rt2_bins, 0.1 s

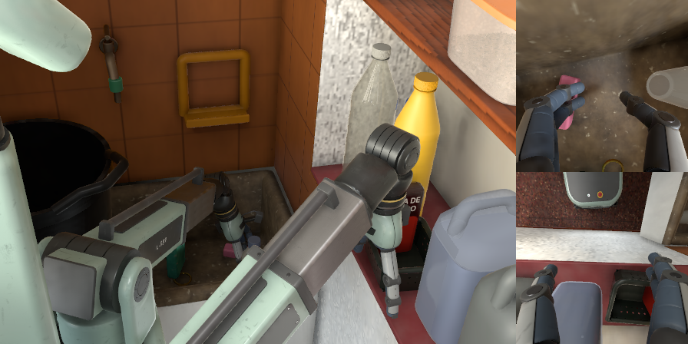R 481 51 492, 0 0 -100, 0 100 0, 126, tips 0 -75 146, 12 74 147, -12 74 147. L 444 592 64, 32 -11 -94, -35 -94 -1, 50, tips 0 34 146, 12 -33 146, -12 -33 146. Camera 55 -606 1228, 27 77 -58, 95 -31 2

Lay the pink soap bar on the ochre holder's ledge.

0 128 128 128 128 128 128 0 128 128 128 128 128 128 128 128 128 127 136 127 128 128 126 153 128 128 128 128 128 128 128 128 128
